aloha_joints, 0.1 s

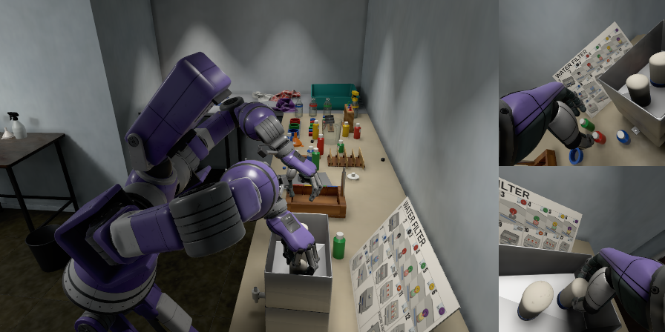R joints 148 28 -110 125 82 -94 129, 441 -89 251, 1 1 -100, 80 -60 0, 34, tips 15 22 124, 24 71 125, 5 72 125, -10 43 56. L joints 149 69 -107 133 77 -71 57, 438 201 273, 0 1 -100, -99 17 0, 45, tips 15 -16 124, 24 -77 125, 6 -77 126, -10 -40 66. Torso joints 437. Base. Camera 460 -735 818, -17 89 -43, 98 17 -4
[2.592, 1.208, -1.875, 2.328, 1.347, -1.241, 1.003, 0.47, 0.015, -0.016, 0.124, 0.024, -0.077, 0.125, 0.006, -0.077, 0.126, -0.010, -0.040, 0.066, 2.575, 0.495, -1.924, 2.187, 1.429, -1.641, 2.254, 0.36, 0.015, 0.022, 0.124, 0.024, 0.071, 0.125, 0.005, 0.072, 0.125, -0.010, 0.043, 0.056, 0.437, 0.000, 0.000, 0.000]

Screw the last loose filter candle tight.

[2.591, 1.209, -1.876, 2.328, 1.347, -1.239, 1.002, 0.47, 0.016, -0.016, 0.124, 0.024, -0.077, 0.125, 0.006, -0.077, 0.126, -0.010, -0.040, 0.066, 2.574, 0.483, -1.922, 2.172, 1.443, -1.655, 2.262, 0.20, 0.018, 0.047, 0.117, 0.023, 0.060, 0.122, 0.005, 0.060, 0.121, -0.010, 0.043, 0.055, 0.437, 0.000, 0.000, 0.000]
